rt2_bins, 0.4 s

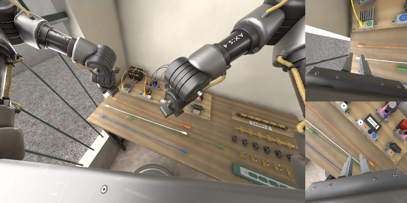R 414 -56 148, 34 2 -94, 58 -79 19, 21. L 532 294 144, 42 31 -85, -44 -75 -49, 21. Base. Camera 126 7 577, 62 5 -78, 8 -100 0

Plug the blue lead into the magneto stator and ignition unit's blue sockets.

0 82 96 122 97 163 148 206 98 147 121 164 181 74 206 128 128 128
